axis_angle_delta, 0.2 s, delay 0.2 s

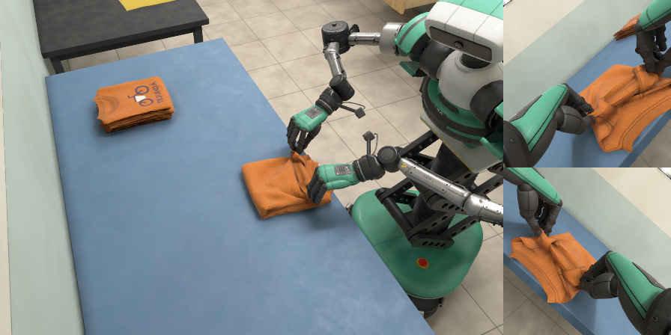R 559 -85 847, 36 13 -92, 88 27 38, 0, tips 17 41 125, 21 53 126, 4 49 124, -13 47 122, -28 49 109. L 589 82 849, 36 -14 -92, -88 27 -39, 0, tips 16 -37 125, 22 -54 127, 2 -50 125, -13 -47 122, -28 -49 109. Base. Camera 1004 726 1753, -23 -64 -73, -94 35 0

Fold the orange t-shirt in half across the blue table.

right position: -0.3 -0.1 0.0; rotation: -0.05 1.00 0.00 2.0; gripper: 0.7; thumb: -0.2 -1.2 -0.1; index: -0.1 1.3 -0.1; middle: 0.0 1.9 0.1; ring: -0.1 1.9 0.1; little: 0.0 1.9 0.1
left position: -0.3 0.0 0.0; rotation: 0.07 1.00 0.00 1.9; gripper: 0.9; thumb: -0.1 0.9 -0.1; index: -0.1 -1.2 -0.1; middle: 0.2 -1.7 0.0; ring: 0.0 -2.1 0.1; little: -0.1 -2.2 0.0
base: 0.0 0.0 0.0
